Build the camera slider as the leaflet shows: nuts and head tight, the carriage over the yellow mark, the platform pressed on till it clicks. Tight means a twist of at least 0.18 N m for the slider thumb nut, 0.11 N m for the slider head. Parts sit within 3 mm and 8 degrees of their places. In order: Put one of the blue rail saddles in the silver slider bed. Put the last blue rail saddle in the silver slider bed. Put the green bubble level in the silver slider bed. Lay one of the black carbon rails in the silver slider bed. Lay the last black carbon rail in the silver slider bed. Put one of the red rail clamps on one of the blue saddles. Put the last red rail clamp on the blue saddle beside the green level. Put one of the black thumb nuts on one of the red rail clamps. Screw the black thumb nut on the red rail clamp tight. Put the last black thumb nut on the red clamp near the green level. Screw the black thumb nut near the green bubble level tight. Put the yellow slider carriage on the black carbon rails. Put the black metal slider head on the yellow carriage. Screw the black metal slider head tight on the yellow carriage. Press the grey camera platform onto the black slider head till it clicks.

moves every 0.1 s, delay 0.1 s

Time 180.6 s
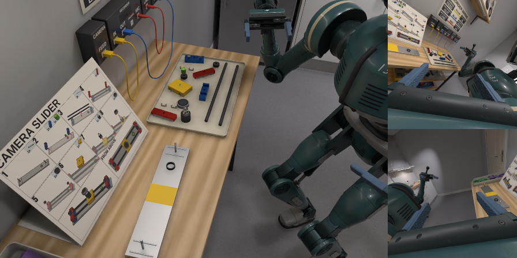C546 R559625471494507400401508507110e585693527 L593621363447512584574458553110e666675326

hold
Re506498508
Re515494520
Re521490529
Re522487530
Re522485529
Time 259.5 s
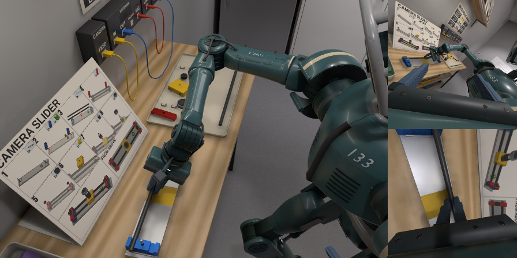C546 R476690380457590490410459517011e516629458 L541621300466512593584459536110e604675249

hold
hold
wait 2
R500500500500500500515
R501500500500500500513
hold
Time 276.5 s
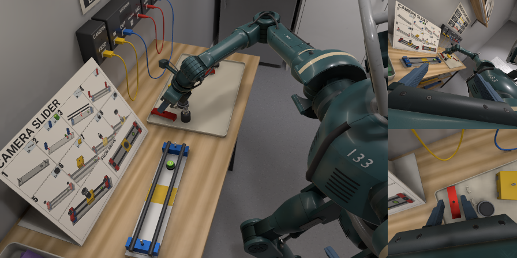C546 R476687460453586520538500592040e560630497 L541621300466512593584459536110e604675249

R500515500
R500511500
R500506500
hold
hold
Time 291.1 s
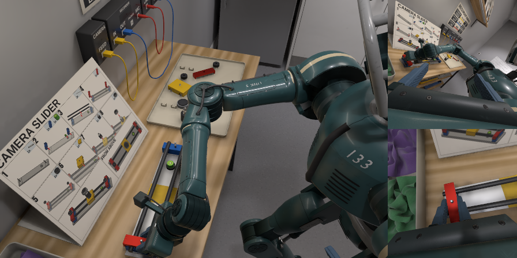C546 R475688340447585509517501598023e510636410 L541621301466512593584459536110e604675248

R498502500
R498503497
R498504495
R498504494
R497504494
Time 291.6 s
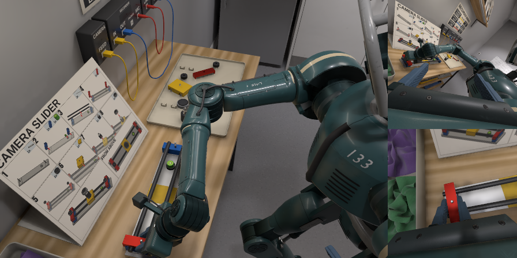C546 R474688340448585509518500598023e510636409 L541621301466512593584459536110e603675248

R498504496499499500500
R499503498499499500500
R500503499500500499500
R500503500
R501502500
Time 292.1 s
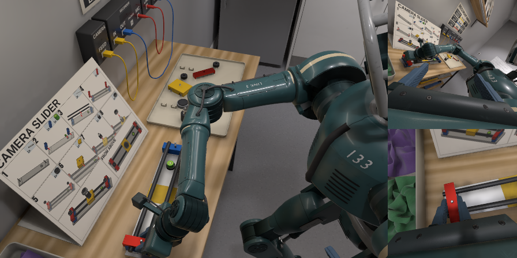C546 R474688340448585510518500598023e510636409 L541621300466512593584459536110e604675248

R502501501
R502500501501501500500
R501501502
R501502501
R501503501500500499500
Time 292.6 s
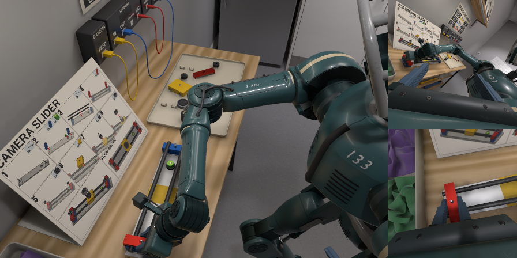C546 R475688340448585511519499598023e510636409 L541621300466512593584458536110e604675248

R501504501
R500504501
R499504501
hold
R498504502
R497504503
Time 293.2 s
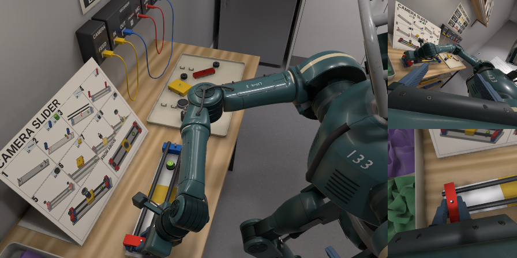C546 R475688340449585510519500598023e510636409 L541621300466512593584459536110e604675248

hold
R496504503
R496504504
R496504506
R496504507
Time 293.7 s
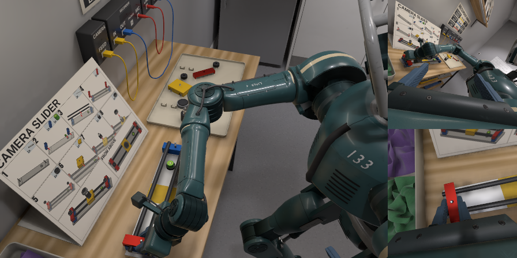C546 R474688340449585510518500598023e510636410 L541621300466512593584459536110e604675248

R495504507
R495504509
R495503508502501500500
R496502507502501500500
R497501505502500500500
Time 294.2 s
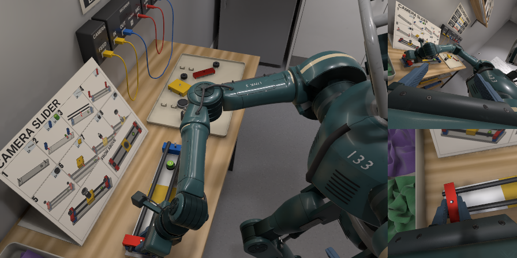C546 R474688340449585509517500598023e510636410 L541621300466512593584459536110e604675248

R498501503
R499503501501500500500
R499503500501499500500
R499504499
R500504499
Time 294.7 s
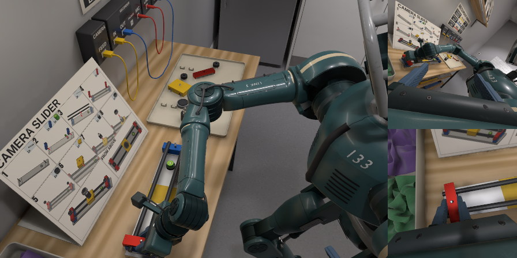C546 R474688340448585509516500599023e510636410 L541621301466512593584459536110e603675248

R500504498
hold
R501504499
R501504500
hold
R502504501
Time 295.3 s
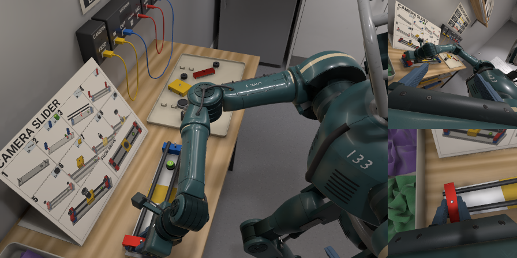C546 R474688340448585509516499599023e510636410 L541621300466512593584459536110e604675248

R503504501
R504504502
hold
R504504502
R505505502
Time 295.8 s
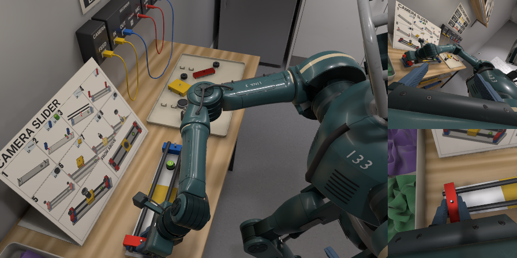C546 R475688340447585508516500599023e510636410 L541621300466512593584458536110e604675248

R506505502
R506504501
R505503501
R504502500502499498500
R502501499501498498500
R500502498
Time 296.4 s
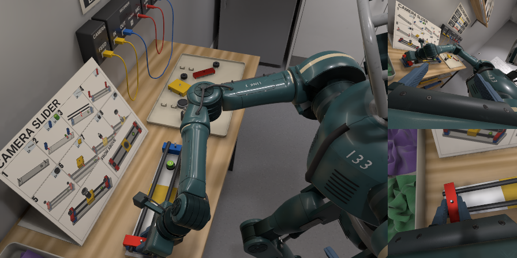C546 R475688340447585508515500599023e510636410 L540621300466512593584458536110e603675248

R499503498500498499500
R498503498
R498503499
R498504500
R499504500500501500500
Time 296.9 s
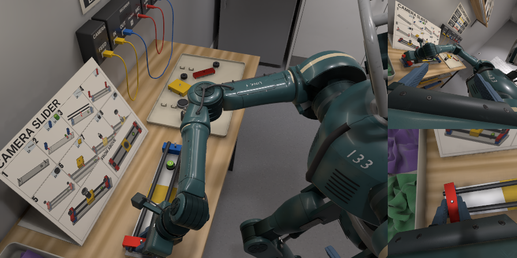C546 R474688340448585508513499599023e510635410 L541621301466512593584459536110e604675248

hold
R499504499
R499504498
R500504498
R500504497
R500504496
R499504495
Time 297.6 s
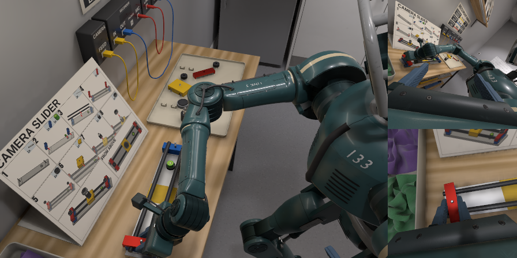C546 R474688340448585509514499599023e510636410 L541621301466512593584459536110e604675248

R499504494
R499503493
R500504494
R501503496499500500500
R501503498
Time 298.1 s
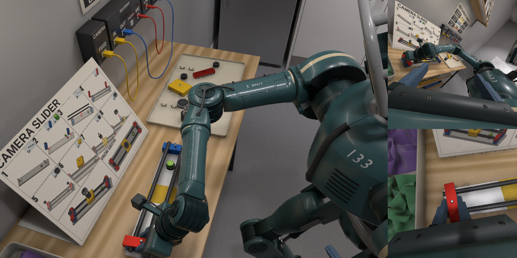C546 R474688340448585510515498599023e510636409 L541621301466512593584459536110e603675248

R502503500499501499500
R503503502499501499500
R503504502
R502504503500501499500
R501504502
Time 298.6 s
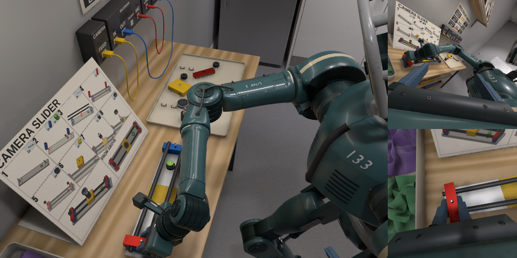C546 R475688340448585509517500599023e510636410 L541621300466512593584459536110e604675248

R500504502
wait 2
R499504502
R498505503
hold
R497504504
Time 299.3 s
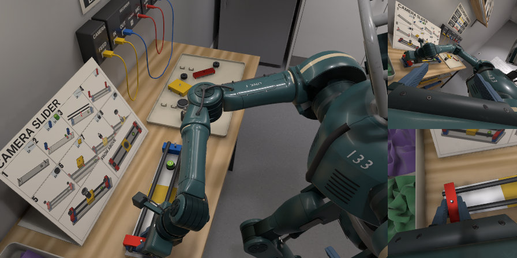C546 R475688340448585509517500598023e510636410 L541621300466512593584459536110e604675248

hold
R498504504
R498504504501502500500
R497504505501503500500
R497504505501501500500
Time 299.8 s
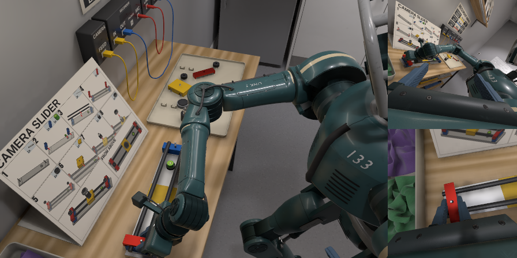C546 R474688340448585509518500598023e510636410 L541621300466512593584459536110e604675248

R497504505501498500500
R497504505502497500500
R497505506502500499500
R497504506502504499500
R498505506501505500500
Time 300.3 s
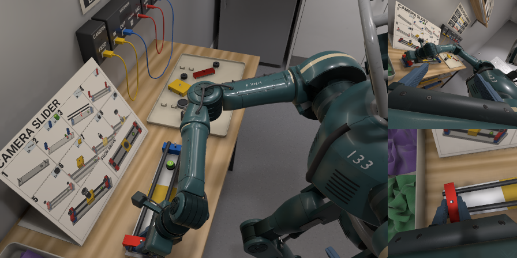C546 R474688340448585508515500599023e510636411 L541621300466512593584459536110e604675248

R497505507501503500500
R497504506502499500500
R497505506502498499500
R498504505502498499500
R498503504
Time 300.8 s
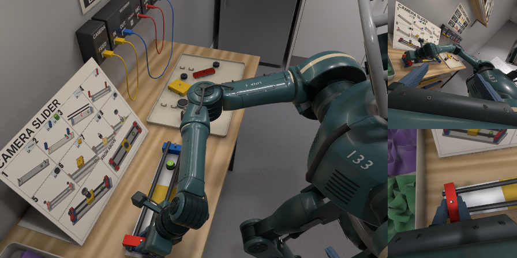C546 R474688340448585507515501599023e510636411 L541621300466512593584459536110e604675248

R498502503502500500500
hold
hold
R500500500500500500500
hold
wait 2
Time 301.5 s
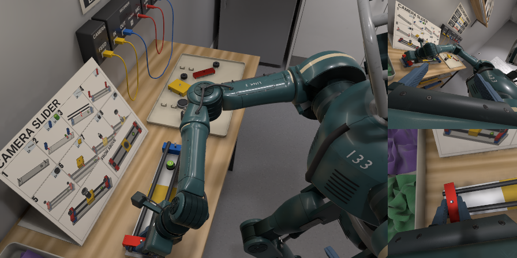C546 R474688340448585508514500599023e510636411 L541621300466512593584459536110e603675248

R500500500500500500514
R500500500500500500513
hold
hold
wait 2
R499488502501502500500
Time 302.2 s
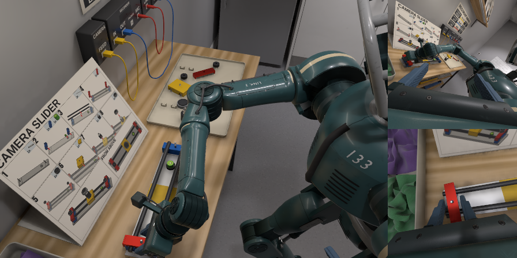C546 R474688340448585508514500599036e510636411 L541621300466512593584459536110e604675248

R499477505501502500504
R503472517500500500500
R507477531500498499500
R510485544500496499500
R512493551500495499500
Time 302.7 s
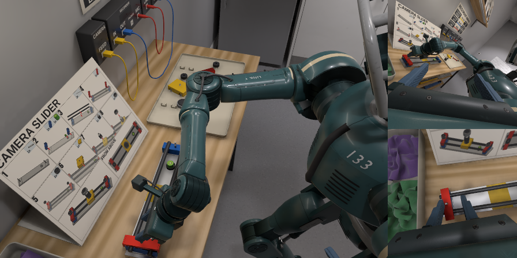C546 R475679345448585509515499599040e509631418 L541621300466512593584458536110e604675248

R514498555500495499500
R514500557500495499500
R514501556500495499500
R514501556500495499500
R514501556501494499500
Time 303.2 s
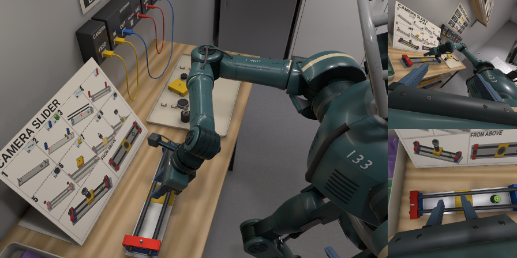C546 R481676374448586503505499600040e512630448 L541621300466512593584459536110e604675248

R514501556501494499500e533496558
R514500556500495499500
R514500556500495499500
R514500556500495499500
R514500555500495499500
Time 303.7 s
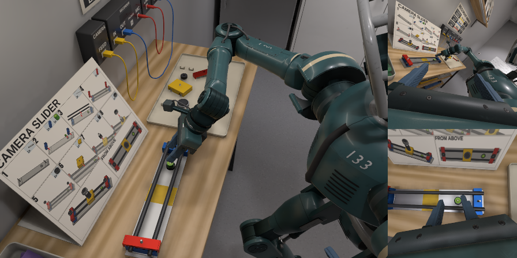C546 R487676400449586498496499600040e531630479 L541621300466512593584458536110e603675248

R514500556500494499500
R514500556501494499500
R514500556501495499500
R514500556500495499500
R514500556500495500500
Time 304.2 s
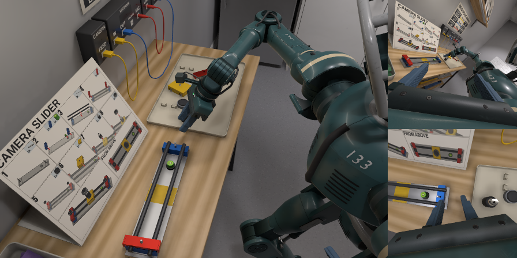C546 R495676432450587493485499599040e564629499 L541621300466512593584459536110e603675248

R515500557501495500500
R515501556501495499500e556501500 Le500499500
R514501556500494499500
R514501556500494499500
R515500556501494499500
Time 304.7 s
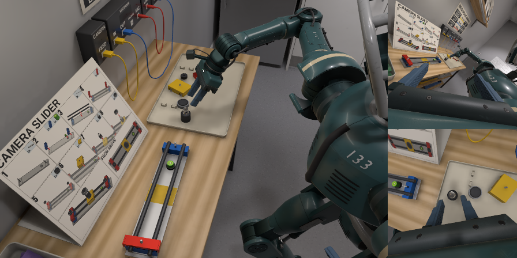C546 R501676461452587488475500597040e595629501 L541621300466512593584458536110e604675248

R515500555501495499500e527503495
R515501555501495499500e522507494
R515501556501494499500
R514500556501494499500
R515501556500494499500
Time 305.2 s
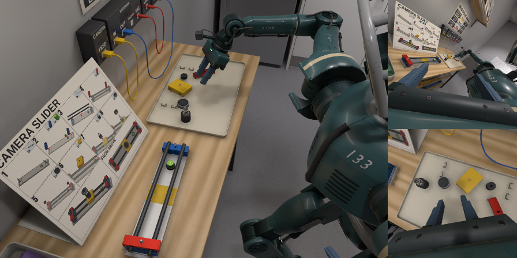C546 R508676490454587484466499594040e609630498 L541621300466512593584459536110e604675248

R515504554500495499500e499506500
R514510552501495499500
R512515546501495500500
R509520532
R505521518501498500500
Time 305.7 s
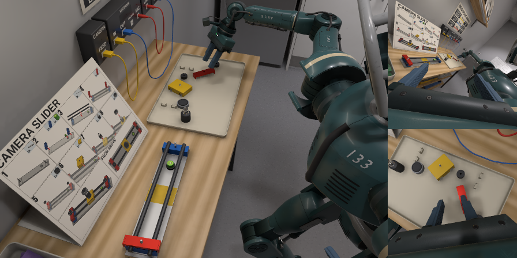C546 R514678515456588480458500591040e608632498 L541621300466512593584459536110e604675249

R501514506
hold
hold
hold
hold
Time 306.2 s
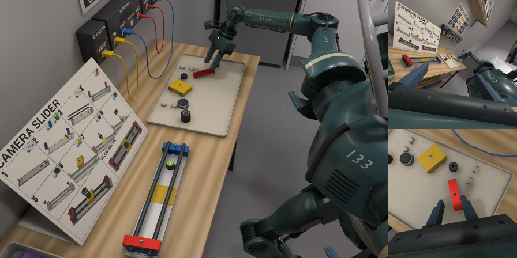C546 R515685522457588479455499589040e606632499 L541621300466512593584459536110e604675249

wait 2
R492505500499499500500
R485510500
R485516500499498500500
R493518500
R498516500
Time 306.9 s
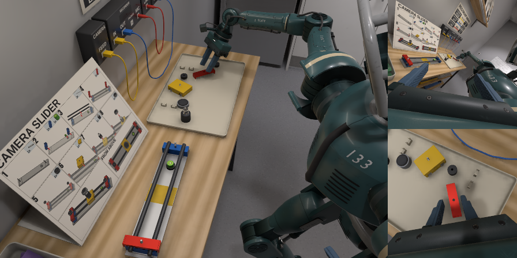C546 R511689522457587478454500589040e602633500 L541621300466512593584458536110e604675248

R500511500e499504500
R500506500e500504500
hold
R500500500
R499499499500500500460
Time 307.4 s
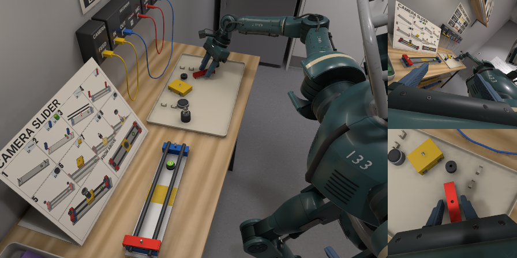C546 R510694522457587477454500589040e601634500 L541621300466512593584459536110e603675248

R500500500
hold
hold
hold
hold
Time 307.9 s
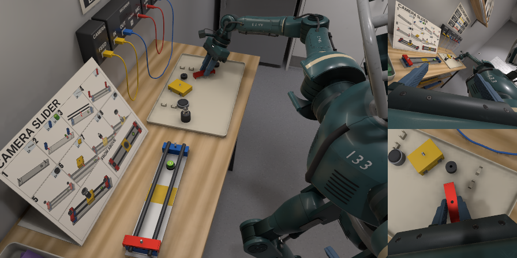C546 R510694521457587477454500589023e601634500 L541621300466512593584459536110e603675248

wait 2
R500488500
R499475499
R498467493500502500500
R497466486500503500500e506497499
R495473473500505500500e512498497
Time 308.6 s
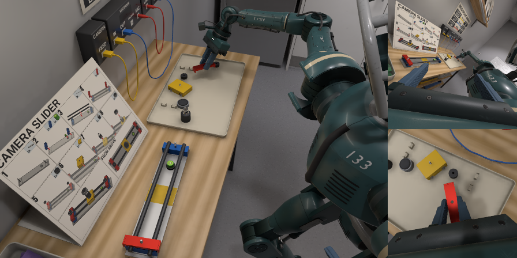C546 R510684520457587478455500589023e602632500 L541621300466512593584459536110e603675248

R492481460500508500500e512498497
R491491451500510500500e512496497
R490495446499510501500e507495498
R490498444499510501500e503496499
R490499444499511500500
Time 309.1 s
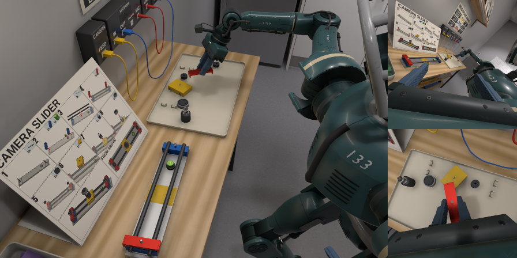C546 R507677497454588485469500595023e607631499 L541621300466512593584459536110e604675248

R490499444499511500500
R490499444499511500500
R490499443500511500500e474499507
R490500444500511500500e465502507
R490500444499511501500
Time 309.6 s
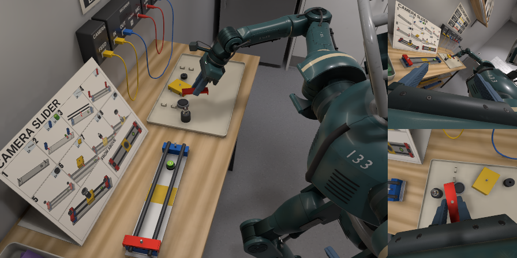C546 R503677468452588495488499599023e600628500 L541621300466512593584459536110e604675248

R490499444499511500500
R490499444499511500500
R490500443499511500500
R491502445499511500500
R492504450500510500500
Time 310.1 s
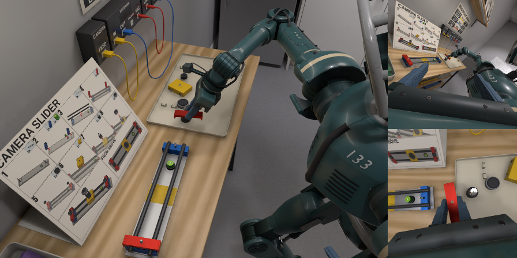C546 R499677441452588503506500600023e571629500 L541621300466512593584459536110e604675248

R494506460500508500500
R496508473499506500500e463501482
R499506487
hold
hold
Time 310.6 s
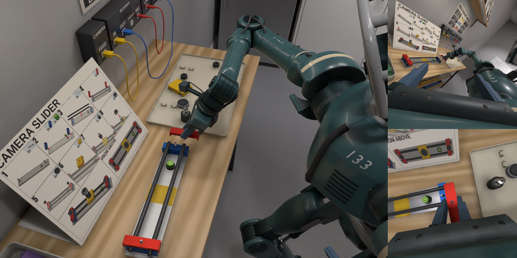C546 R497680424453588509519501598023e546630491 L541621300466512593584459536110e604675248

R500500500
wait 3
R499500499
R497500498
R495501497501500500500
R495501497
R495501497
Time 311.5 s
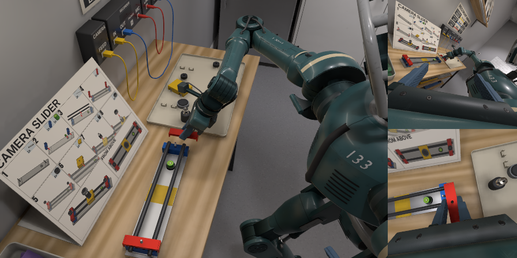C546 R495680423453588509518500598023e545631490 L541621300466512593584459536110e604675248

R495501497
R495501496
R496501496
R496500496
R495500497
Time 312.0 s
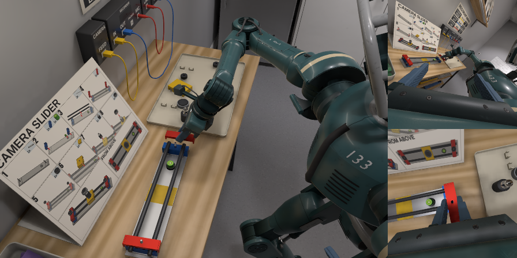C546 R493681421453588509518500598023e542631488 L541621300466512593584459536110e604675248

R495501497
R495501497
R495501496
R495501496
R496501496
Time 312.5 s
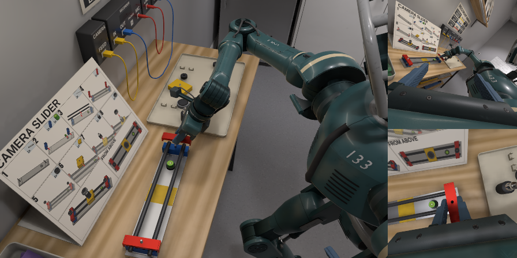C546 R491681420453588509519500598023e540631486 L541621300466512593584459536110e604675248

R497502498
R499504499
R500505500
R500505500
R500505500
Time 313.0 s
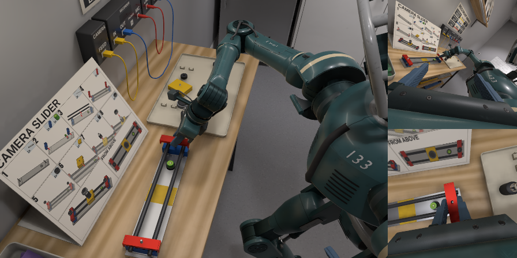C546 R489683418453588509519500598023e538632485 L541621300466512593584459536110e604675248

R500505500
R500505500
R500505500
R500505500
R500505500
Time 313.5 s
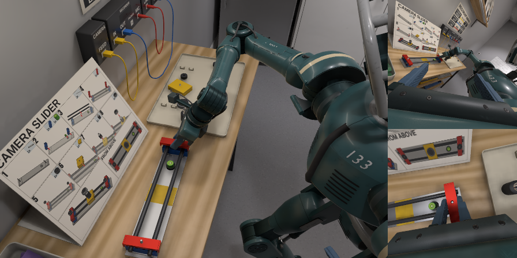C546 R489685418453588509519500598023e538633485 L541621300466512593584459536110e604675248

R500505500
R500505500
R500505500
R500500500
hold
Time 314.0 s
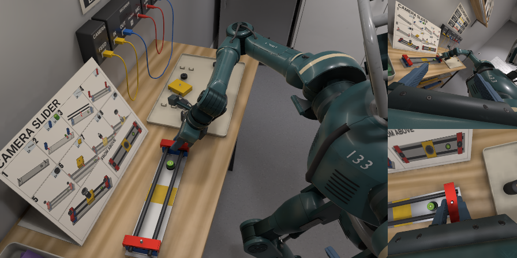C546 R489687418453588509519500598023e538634485 L541621300466512593584459536110e604675248

hold
hold
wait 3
R500501500
R500503500
R500504500
